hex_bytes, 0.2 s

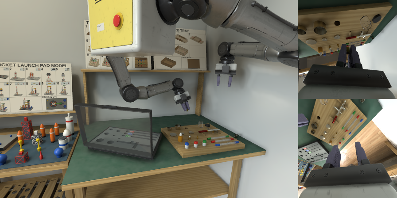R 398 89 796, 0 100 -1, 90 0 -43, 41. L 250 272 942, 36 86 -36, 93 -33 15, 10. Base. Camera 422, 0 22 98, 100 -2 0

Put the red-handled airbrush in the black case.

88072CAA08017FAC42BCF72966F68E6475EA810FF6800800800
